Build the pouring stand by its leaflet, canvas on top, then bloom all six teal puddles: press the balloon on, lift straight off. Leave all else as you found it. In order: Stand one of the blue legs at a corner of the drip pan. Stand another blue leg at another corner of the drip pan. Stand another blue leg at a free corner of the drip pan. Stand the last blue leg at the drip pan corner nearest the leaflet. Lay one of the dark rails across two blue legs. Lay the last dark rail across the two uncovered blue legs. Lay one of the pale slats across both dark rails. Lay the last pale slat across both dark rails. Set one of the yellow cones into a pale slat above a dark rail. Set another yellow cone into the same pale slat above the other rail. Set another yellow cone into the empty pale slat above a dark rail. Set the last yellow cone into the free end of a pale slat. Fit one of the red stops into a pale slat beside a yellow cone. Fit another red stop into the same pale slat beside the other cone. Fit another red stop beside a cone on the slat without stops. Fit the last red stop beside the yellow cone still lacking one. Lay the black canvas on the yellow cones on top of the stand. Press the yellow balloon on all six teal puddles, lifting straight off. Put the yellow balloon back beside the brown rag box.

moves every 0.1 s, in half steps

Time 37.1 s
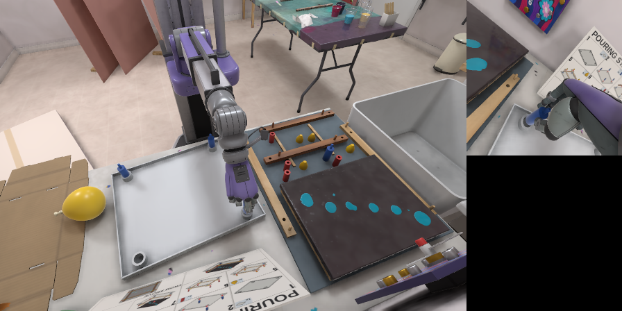C550 R504640322500600500524500403017t515531622i523563623m506563623r492528565l483531557e487592373

hold
hold
R497504503
R497510503
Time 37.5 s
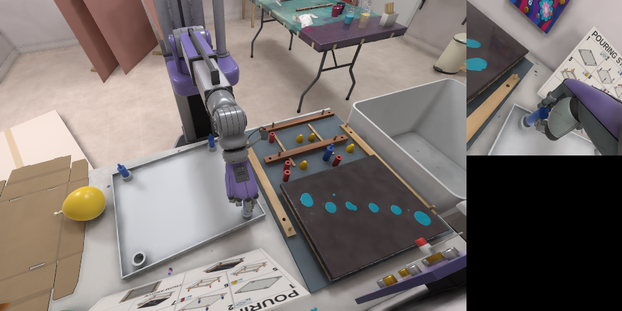C550 R504640322500600500524500403017t514531622i523563623m506563623r492528565l483531557e487592373

R497518503
R499522502
R499524502
R499522502
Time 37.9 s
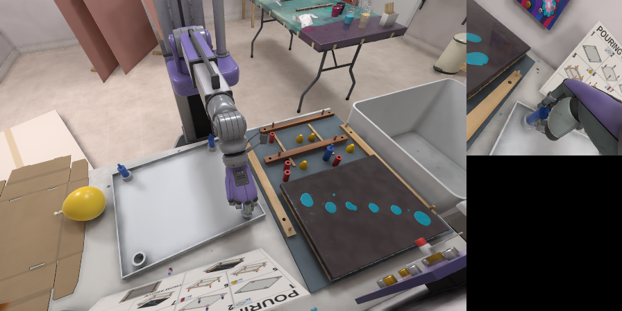C550 R504644323500600500524500403017t514531622i523563623m506563623r492528565l483531557e487596373

R497518501
R497512501
R497506501
Rt502514495m500493497
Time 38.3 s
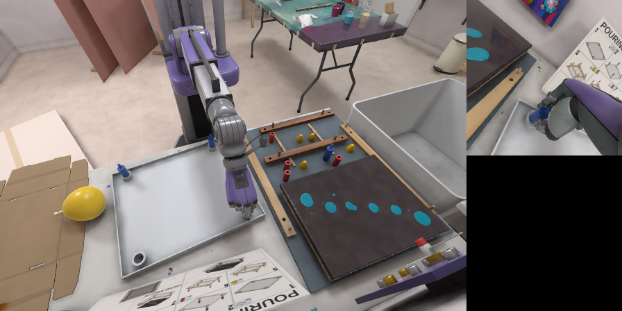C550 R504647323500600499524499403017t514531622i523562623m506563623r492528565l483531557e486599373

Rt502516494i499493498m500492497
Rt503518494i499492498
Ri499491498m499491497
Rt501509497i499496499m500496498r500500499
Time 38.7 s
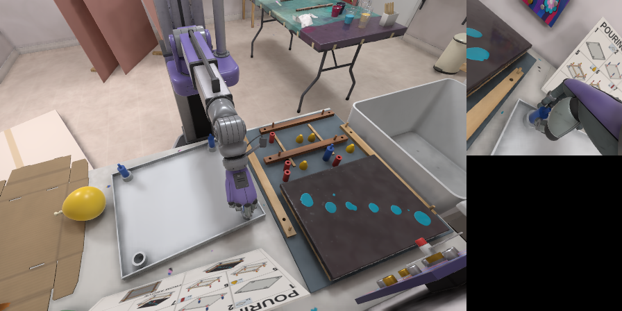C550 R504647323500600499524499403017t515531622i524563623m506563623r492528565l483531557e486599373

Rt499500500i499500500m501500500r500501500l501500500
R499502502t500499500i500501500m500501500r499500500l500500499
Ri500501500m500501500r500500499l499500500
Rt500500499i500501500m500501500r500500499l500500501
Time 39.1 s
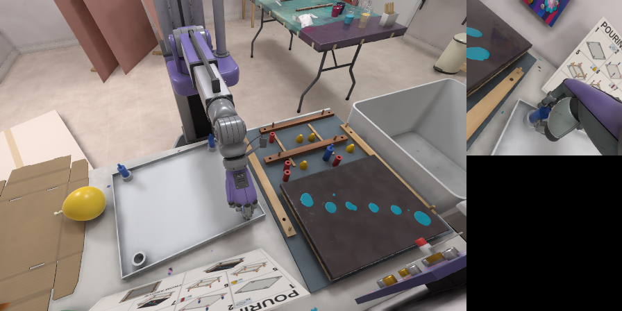C550 R504647323500600499524499403020t515529622i524564623m506564623r492529565l483531556e486599373

R497498501t500499500i500502500m500501500l500500501
Rt500495500i500506500m500506500r500500501
Rt500492500i500509500m500509500r500500505l500499505
Rt500490500i500511500m500510500r499502509l500500509
